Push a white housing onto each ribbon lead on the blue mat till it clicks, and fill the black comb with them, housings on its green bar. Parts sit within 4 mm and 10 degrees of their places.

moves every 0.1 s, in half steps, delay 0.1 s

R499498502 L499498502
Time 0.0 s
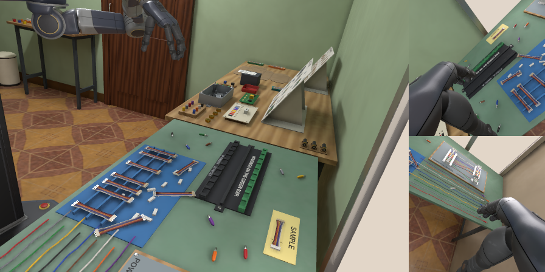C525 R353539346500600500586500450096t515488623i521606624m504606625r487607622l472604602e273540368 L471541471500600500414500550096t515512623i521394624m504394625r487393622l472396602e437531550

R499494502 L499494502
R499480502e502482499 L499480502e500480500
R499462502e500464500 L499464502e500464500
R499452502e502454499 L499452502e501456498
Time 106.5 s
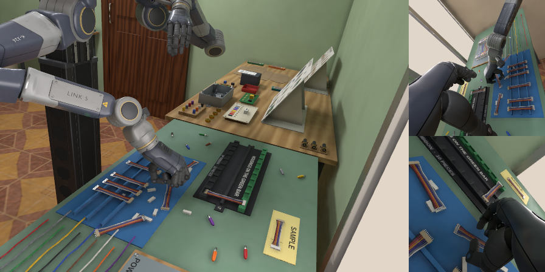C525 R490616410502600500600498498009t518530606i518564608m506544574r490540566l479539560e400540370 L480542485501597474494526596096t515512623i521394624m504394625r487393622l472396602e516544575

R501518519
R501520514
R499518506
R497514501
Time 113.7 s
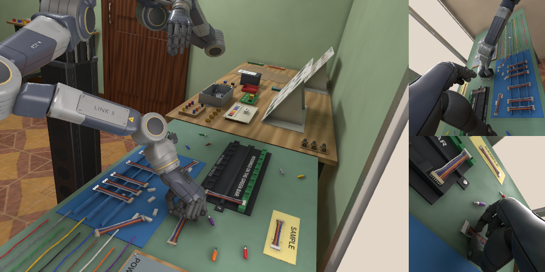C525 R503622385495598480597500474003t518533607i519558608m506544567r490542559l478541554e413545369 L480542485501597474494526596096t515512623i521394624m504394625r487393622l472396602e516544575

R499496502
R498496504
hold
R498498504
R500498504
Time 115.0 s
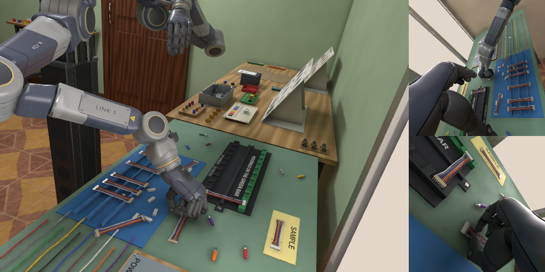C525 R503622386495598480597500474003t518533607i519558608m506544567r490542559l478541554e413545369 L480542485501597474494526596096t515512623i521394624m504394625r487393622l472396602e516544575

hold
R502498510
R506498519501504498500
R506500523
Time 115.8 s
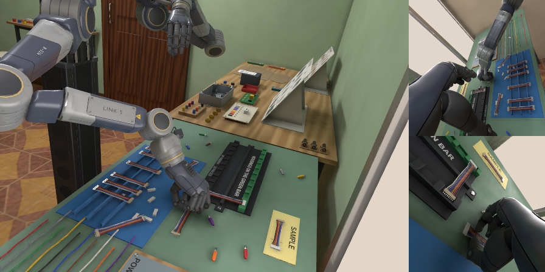C525 R505622392495598482595499470003t518533607i519558608m506544567r490542559l478541554e416550370 L480542485501597474494526596096t515512623i521394624m504394625r487393622l472396602e516544575

R504500522503504499500
R507500522501504498500
R507500522501504498500
R504498518501504498500
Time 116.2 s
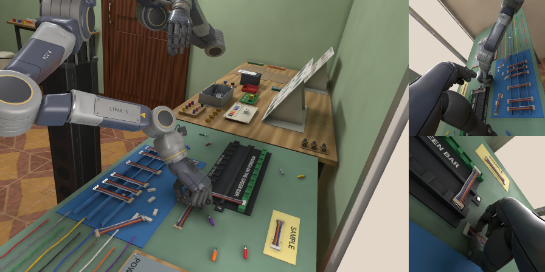C525 R507622396496598483594498467003t518533607i519558608m506544567r490542559l478541554e419552372 L480542485501597474494526596096t515512623i521394624m504394625r487393622l472396602e516544575

R502498513
hold
R499500502
hold
hold
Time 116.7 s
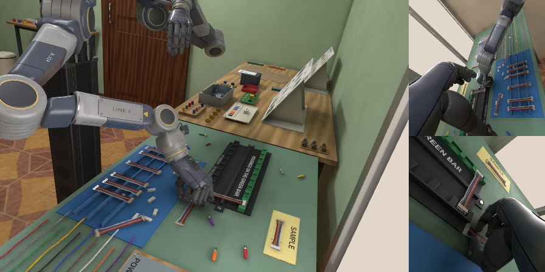C525 R507622399496599483594498465003t518533607i519558608m506544567r490542559l478541554e421554373 L480542485501597474494526596096t515512623i521394624m504394625r487393622l472396602e516544575

hold
Rt499502499i500498498
Rt500501500i500499500
Rt500499500i500501500
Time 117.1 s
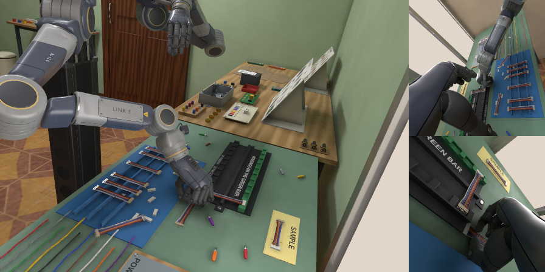C525 R507622399496599483594498465003t518533607i518558608m506544567r490542559l478541554e421554373 L480542485501597474494526596096t515512623i521394624m504394625r487393622l472396602e516544575

Rt500497500i500502500
hold
Rt500501500i500503500m500500503r500499503l500500502
R497498501503500499500t500502500m500500505r500499505l500500503
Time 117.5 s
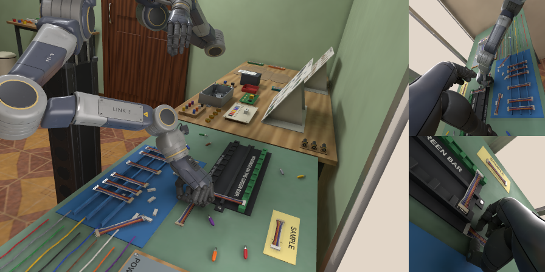C525 R507622399496599483594498465006t518531607i518560608m506544567r490542559l478541554e421554373 L480542485501597474494526596096t515512623i521394624m504394625r487393622l472396602e516544575

R497498501511500497500m500500506r500499505l501498503
R498500499520500492500r500499503l501498503
R497502494520502492500r500500502l501499503
R496502491517502493500m500500501
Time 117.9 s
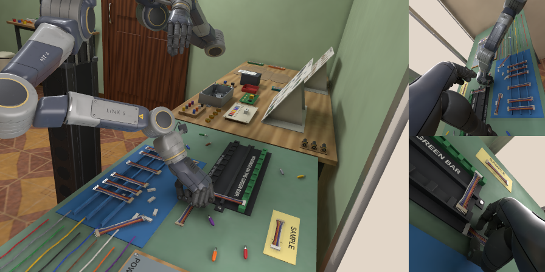C525 R507622399499600493594498465005t518533607i518562608m506544573r490540565l479539558e417554372 L480542485501597474494526596096t515512623i521394624m504394625r487393622l472396602e516544575

Rr500500501
R496500498503500499500i499500500
hold
hold
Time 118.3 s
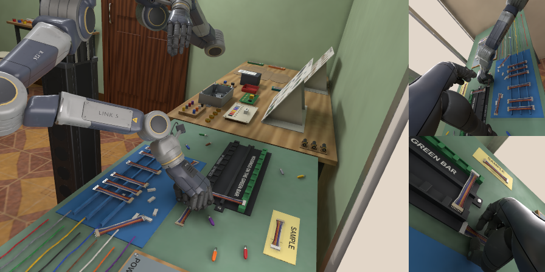C525 R507623398501600499593499464005t518533607i518561608m506543574r490540566l479539559e413554372 L480542485501597474494526596096t515512623i521394624m504394625r487393622l472396602e516544575

R499500502t500504500i501496500
R499502502i501495500
R499504502t500504500i501495500
Rt500501498i500497498
R497506501t501510494i501490494m500500498r500500498l500500498
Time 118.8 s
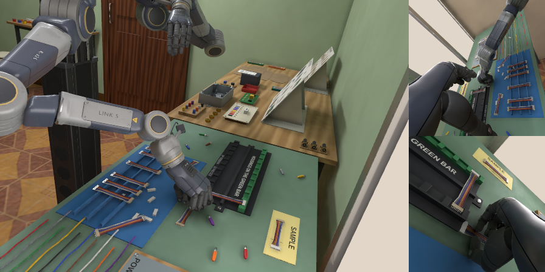C525 R507622398501600499593498464002t518535607i519559608m506543574r490540566l479539559e413554372 L479542485501597474494526596096t515512623i521394624m504394625r487393622l472396602e516544575

Rt502517489i503484489m500500497r500500497
R497504501t503520488i504482489m500500497r500500497l501500497
Ri504481488m500500497r500500497
Rm500500497r500500497l501501498
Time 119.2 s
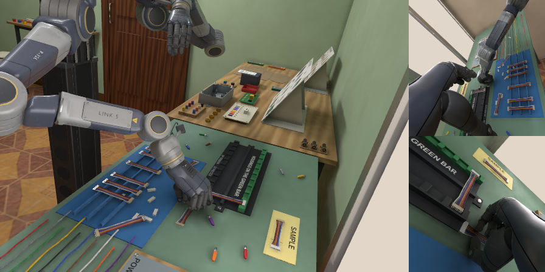C525 R507623398501600499593498464002t518534606i519559607m507544571r490540563l479539557e413554372 L480542485501597474494526596096t515512623i521394624m504394625r487393622l472396602e516544575

Rm500500497r500500497l500500498
hold
Rm500500497r500501497l500500498
hold
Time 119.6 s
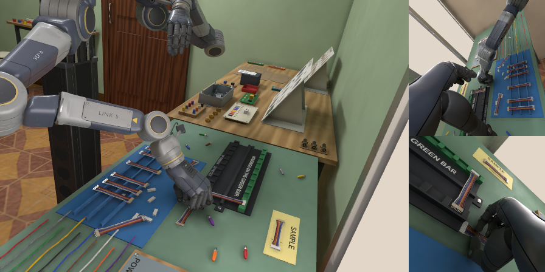C525 R507623398501600499593498464002t518534606i519559608m507544567r490540560l479540554e413554372 L480542485501597474494526596096t515512623i521394624m504394625r487393622l472396602e516544575

hold
R498506504m500501498r500501498l500501498
R499506506
R500506509
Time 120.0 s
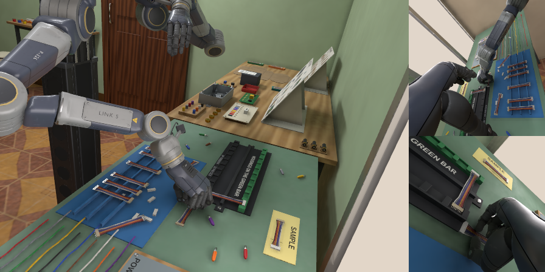C525 R507623398501600499593498464002t518534606i519559608m507544564r490541557l479541552e413554373 L479542485501597474494526596096t515512623i521394624m504394625r487393622l472396602e516544575

R502506510t503520487m500501498r499501499l500501499
R502506513
R501506514
R502506517
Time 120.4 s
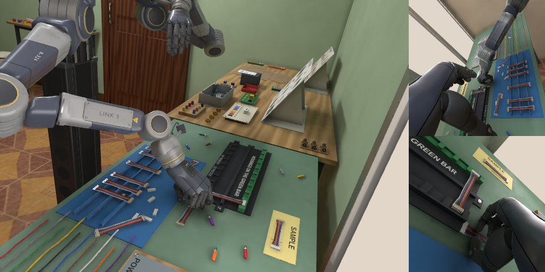C525 R507623398501600499593498464003t517534606i519559608m507545562r490542556l478542551e413554373 L479542484501597474495526597096t515512623i521394624m504394625r487393622l472396602e516544575

R503506520
R504506522
R506506523
R506504526
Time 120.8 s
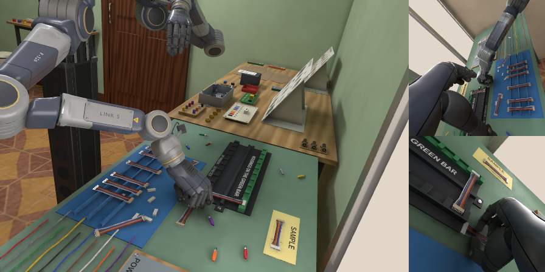C525 R508623398501600498593498463003t516534606i518559607m507545562r490542556l478542551e414555373 L479542484501597474495526597096t515512623i521394624m504394625r487393622l472396602e516544575

R505504525
R506504528
R506506528
R506504531503496499500
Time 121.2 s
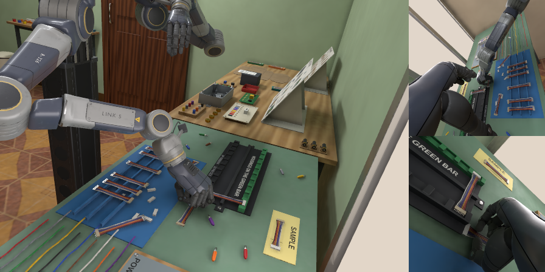C525 R508623399501600498593498463003t514534606i518559608m507545562r490542556l478542551e415556373 L479542484501597474494526597096t515512623i521394624m504394625r487393622l472396602e516544575

R506504531
R505506530
R506504531
R507504533
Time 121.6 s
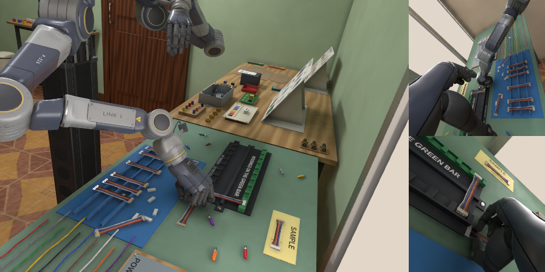C525 R508623400501600498593498463003t514534607i518559608m507545562r490542556l478542551e415556374 L479542484501597475495526597096t515512623i521394624m504394625r487393622l472396602e516544575

R508504536
R509504539
R508504536
R509504539
